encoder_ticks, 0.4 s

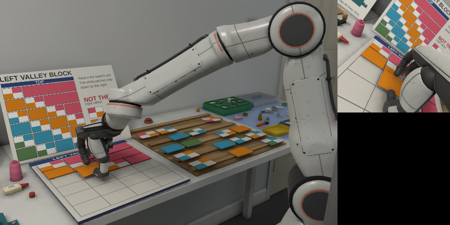R joints -35 8 115 -63 35 67, 596 282 19, 13 -1 -99, 99 1 13, 26, tips 23 33 155, 24 97 157, 9 63 91, -14 59 82, -31 59 74. Torso joints 316. Base. Camera -243 666 479, 75 -60 -30, -62 -78 2
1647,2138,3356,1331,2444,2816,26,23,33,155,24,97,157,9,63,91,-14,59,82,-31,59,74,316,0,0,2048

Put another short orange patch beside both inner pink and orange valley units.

1648,2144,3360,1318,2436,2835,11,23,35,154,24,95,156,9,63,91,-14,60,81,-30,59,74,316,0,0,2048
